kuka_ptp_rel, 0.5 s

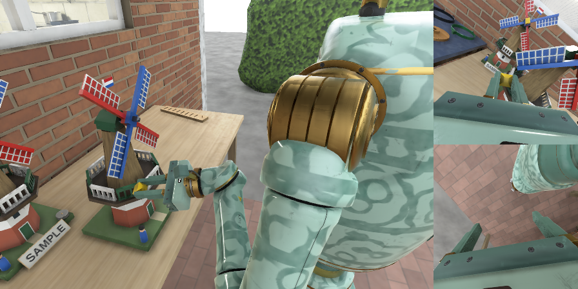R joints -45 46 -5 135 52 -91 61, 132 -319 808, -1 1 -100, 0 100 1, 110. L joints 0 28 -42 131 -26 -102 -57, 409 249 1008, 86 46 -20, 50 -79 34, 23. Torso joints 395. Base. Camera 3 522 1402, 48 -71 -51, -83 -56 -1

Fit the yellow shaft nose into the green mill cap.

L: PTP_REL {A1 10.43, A2 -16.76, A3 -5.57, A4 -11.46, A5 -17.77, A6 -5.33, A7 9.04}
L: GRIP(0.0)
